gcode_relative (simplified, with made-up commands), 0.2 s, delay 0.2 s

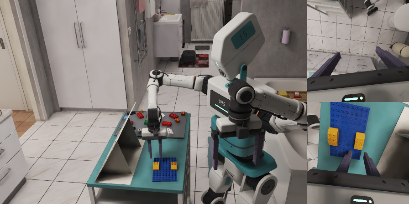R 442 -179 51, 0 0 -100, 89 -46 0, 41. L 420 421 400, 0 0 -100, -94 34 0, 128. Base. Camera 972 1015 1016, -37 -82 -44, -90 43 -6

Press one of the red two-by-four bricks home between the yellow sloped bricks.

T1 G91 G1 X-18.2 Y-40.4 Z3.3 A0.0 B-0.2 C2.9 S79.4
